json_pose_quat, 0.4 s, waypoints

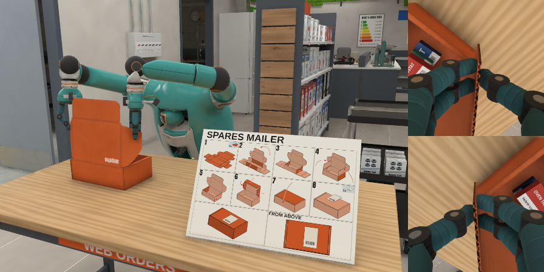R 616 -162 199, 11 2 -99, -77 63 -7, 0, tips 0 -7 145, 12 7 146, -12 7 147. L 615 153 198, 9 -1 -100, 77 64 7, 0, tips 0 8 144, 12 -5 146, -12 -6 146. Base. Camera 1609 985 501, -85 -48 -24, -49 87 -1
{"right": {"position": [0.616, -0.162, 0.199], "rotation": [0.054, -0.430, 0.901, -0.015], "gripper": 0.000, "thumb": [0.000, -0.007, 0.145], "index": [0.012, 0.007, 0.146], "middle": [-0.012, 0.007, 0.147]}, "left": {"position": [0.615, 0.153, 0.198], "rotation": [0.042, 0.427, 0.903, 0.017], "gripper": 0.000, "thumb": [0.000, 0.008, 0.144], "index": [0.012, -0.005, 0.146], "middle": [-0.012, -0.006, 0.146]}, "base": [0.000, 0.000, 0.000]}

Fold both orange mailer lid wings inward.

{"right": {"position": [0.602, -0.151, 0.196], "rotation": [0.072, -0.290, 0.954, -0.010], "thumb": [0.000, 0.021, 0.127], "index": [0.012, -0.014, 0.135], "middle": [-0.012, -0.016, 0.134]}, "left": {"position": [0.600, 0.142, 0.194], "rotation": [0.067, 0.287, 0.956, 0.016], "thumb": [0.000, -0.018, 0.127], "index": [0.012, 0.015, 0.134], "middle": [-0.012, 0.014, 0.135]}}
